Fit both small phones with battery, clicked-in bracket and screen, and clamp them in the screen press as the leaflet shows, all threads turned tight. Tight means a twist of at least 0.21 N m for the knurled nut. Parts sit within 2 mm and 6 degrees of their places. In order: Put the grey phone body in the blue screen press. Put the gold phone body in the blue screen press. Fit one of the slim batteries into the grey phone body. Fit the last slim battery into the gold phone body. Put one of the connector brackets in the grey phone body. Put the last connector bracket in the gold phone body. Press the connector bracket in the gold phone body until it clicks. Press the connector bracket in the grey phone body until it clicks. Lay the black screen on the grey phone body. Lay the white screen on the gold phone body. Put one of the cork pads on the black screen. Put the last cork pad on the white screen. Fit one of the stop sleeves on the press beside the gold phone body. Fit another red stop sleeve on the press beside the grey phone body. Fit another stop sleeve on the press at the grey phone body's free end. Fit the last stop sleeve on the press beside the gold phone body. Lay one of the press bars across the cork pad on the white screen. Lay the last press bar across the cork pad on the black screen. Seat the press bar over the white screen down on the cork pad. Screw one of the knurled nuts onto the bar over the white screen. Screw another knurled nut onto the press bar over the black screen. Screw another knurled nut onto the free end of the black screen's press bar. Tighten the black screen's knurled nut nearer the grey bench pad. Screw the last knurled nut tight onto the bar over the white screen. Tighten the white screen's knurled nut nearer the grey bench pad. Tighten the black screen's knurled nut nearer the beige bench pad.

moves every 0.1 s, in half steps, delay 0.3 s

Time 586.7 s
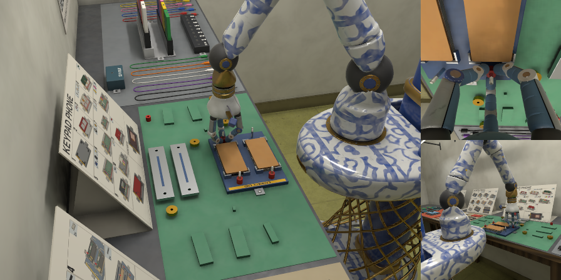C538 R506682488501600500404501528011t500488646i511507646m487508646e556556494

Rt500498500i502501500m499501500
Rt500498500i502501500m498501500
Rt500493500i506503500m495503500
Ri507503501m496502500
Ri508503501m498501500
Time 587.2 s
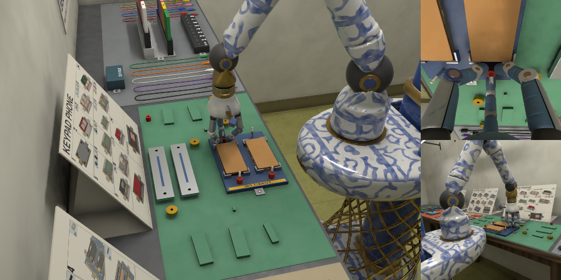C538 R506682488501600500404500528015t500486646i512508646m485509647e556556494

Rt500496501i508503501
Rt500496501i508502501
R501498497t500496501i508502502
R501492497t500496501
R499474496t500498501i505500502
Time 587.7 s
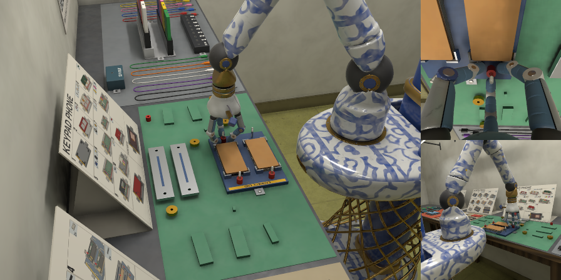C538 R506682489500600500404500528025t500481646i517511645m481511647e556556494

R496458498t500501500i500498500m503498499
R477452513t500507498i493495497m507496497
R451456527t500510496i488493495m511494495
R424472540t500499501i499500501m498501501
R408492549t500495502
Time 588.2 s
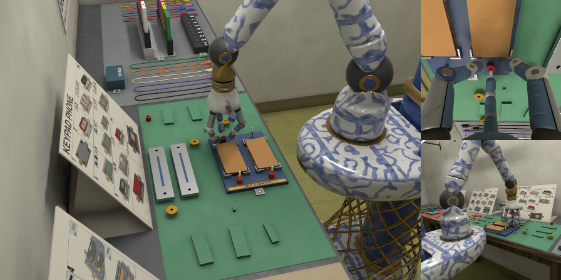C538 R505675489500600500404500528028t500479647i521512647m483510646e561554494

R401502553i504503503m493504503
R399502554
R400502556e438556533
R399502554e438562533
R399504554
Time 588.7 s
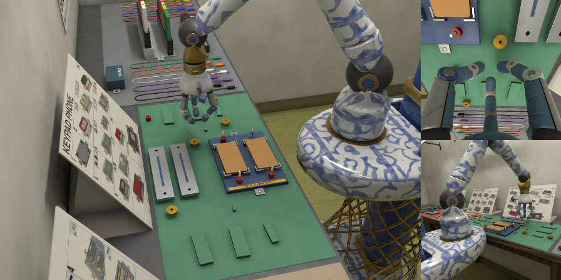C538 R482670501501600500404501528025t500479647i518510647m483510646e547563500

R402506552
R417520545
R433532537
R458538520
R483536507
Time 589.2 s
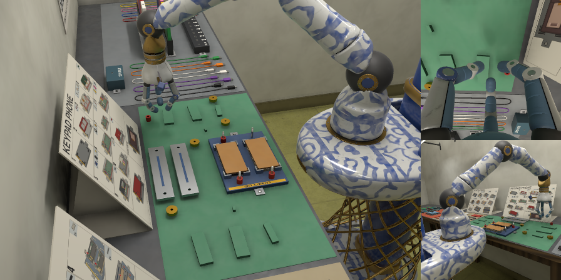C538 R455671516502600499404502528026t500479647i518510647m482510647e529584508

R496520501
R498506501
hold
hold
R500508500
